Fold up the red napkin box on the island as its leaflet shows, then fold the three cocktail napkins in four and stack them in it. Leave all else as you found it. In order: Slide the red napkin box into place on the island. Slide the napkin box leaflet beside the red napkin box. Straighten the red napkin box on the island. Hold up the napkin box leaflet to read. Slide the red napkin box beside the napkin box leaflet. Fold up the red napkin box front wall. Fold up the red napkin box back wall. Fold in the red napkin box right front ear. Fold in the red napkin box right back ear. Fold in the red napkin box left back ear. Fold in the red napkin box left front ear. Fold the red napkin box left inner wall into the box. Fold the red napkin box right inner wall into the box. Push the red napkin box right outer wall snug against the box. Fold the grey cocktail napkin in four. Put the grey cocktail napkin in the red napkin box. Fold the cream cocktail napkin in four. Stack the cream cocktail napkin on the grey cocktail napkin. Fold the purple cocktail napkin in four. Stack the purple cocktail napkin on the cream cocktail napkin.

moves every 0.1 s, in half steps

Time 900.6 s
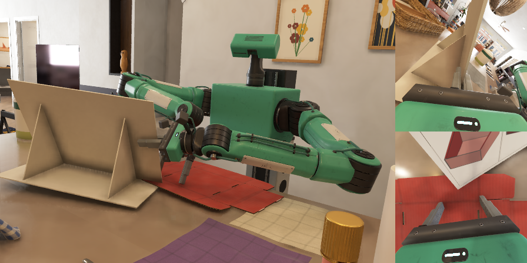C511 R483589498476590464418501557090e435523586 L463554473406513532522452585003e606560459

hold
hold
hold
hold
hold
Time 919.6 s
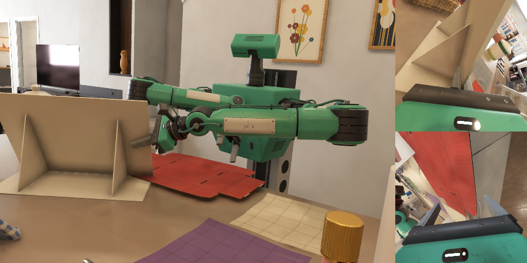C511 R529576538484570430550567555108e447527572 L456559486412541525500448585003e595530458

hold
hold
hold
hold
hold
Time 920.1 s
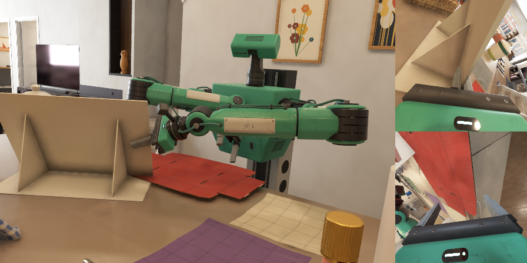C511 R529576538484570430550567555108e447527572 L456559486412541524499448585003e595530458

hold
hold
hold
hold
L499504502
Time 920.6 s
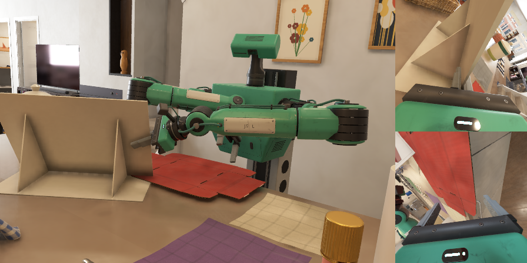C511 R529576538484570430550567555108e447527572 L456559486412541524499448585003e595530458

L499496497
L498496493
L497498490
L500500489
L500500489
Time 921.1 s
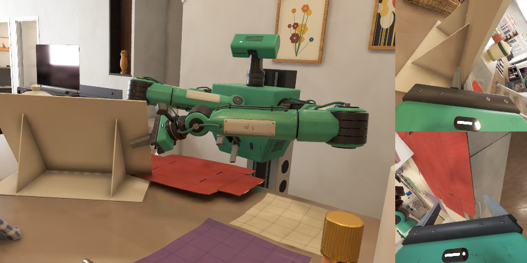C511 R529575538484570430550567555108e447527572 L455559484412541525499447585003e595532458

L498500487
L499498485
L499494480505498498500
L499490474511498498500
L496486469513498498500e496520499
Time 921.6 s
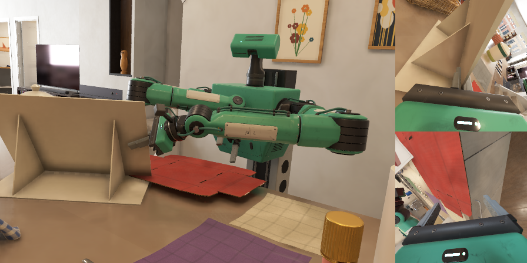C511 R529576537484570430550567555108e447527572 L455558479413541527500444583003e596536458

L497484467515498499500e498516499
L498484470515498499500e494516500
L499486468515496499500
L497486467515496499500
L498488470513496498500
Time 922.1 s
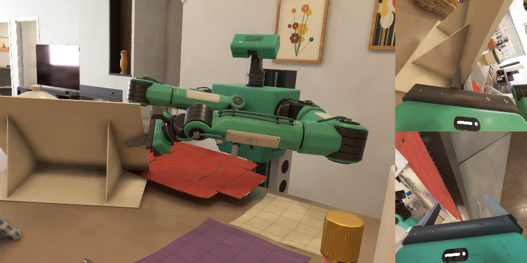C511 R529575537484570430550567555108e447527572 L455555470413537532499434575003e595541457

L500488477513498498500
L500488483513498498500
L498488487513498498500
L500490489513498498500
L500490489511500498500
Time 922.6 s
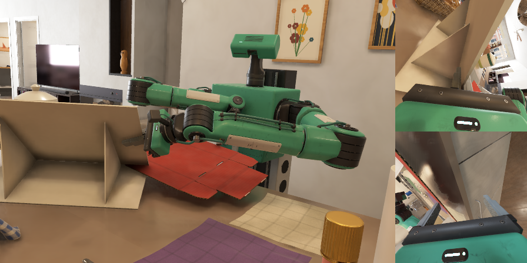C511 R529576537484570430550567555108e447527572 L454552464412533535499426567003e594544457

L500492489511500500500
L501492492511498500500
L500494494509498499500
hold
L499496502503500499500
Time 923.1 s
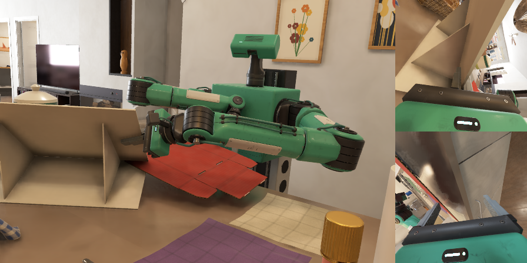C511 R529576537484570430550567555108e447527572 L454551461412531537498421562003e593546458

hold
hold
hold
hold
hold
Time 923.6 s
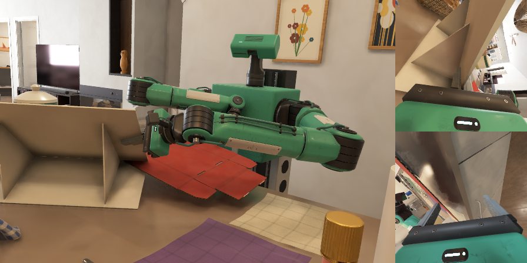C511 R529576537484570430550567555108e447527572 L454551461412531537498421562003e593546458

hold
hold
hold
hold
hold
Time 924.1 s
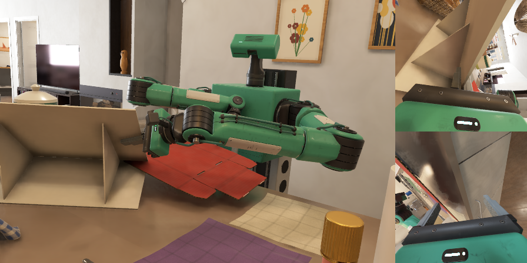C511 R529576537484570430550567555108e447527572 L454551461412531537498421562003e593546458

hold
hold
hold
hold
hold
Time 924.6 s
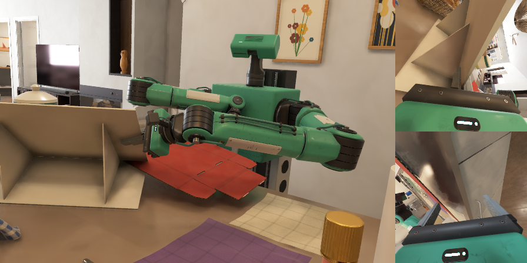C511 R529576537484570430550567555108e447527572 L454551461412531537498421562003e593546458

hold
hold
hold
hold
hold
